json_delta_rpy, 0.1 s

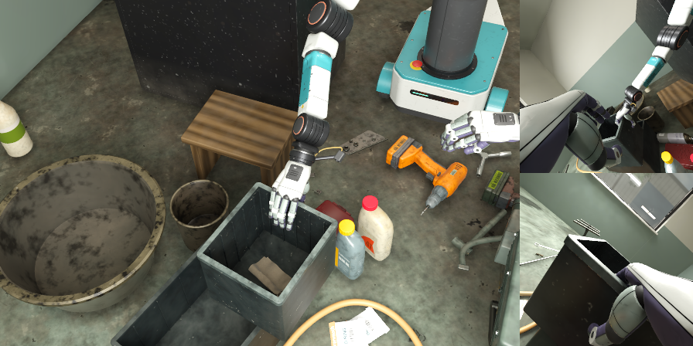R 874 -184 355, 33 2 -94, 94 -1 33, 65, tips 15 7 122, 21 87 123, 4 87 123, -12 88 120, -28 88 105. L 705 141 586, 16 -50 -85, -26 81 -53, 50, tips 15 -15 122, 21 -80 123, 4 -80 123, -13 -80 120, -28 -82 106. Camera 1650 192 1583, -55 -32 -77, -43 90 -7

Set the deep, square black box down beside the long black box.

{"right": {"position": {"x": -0.4, "y": 0.0, "z": 14.0}}}
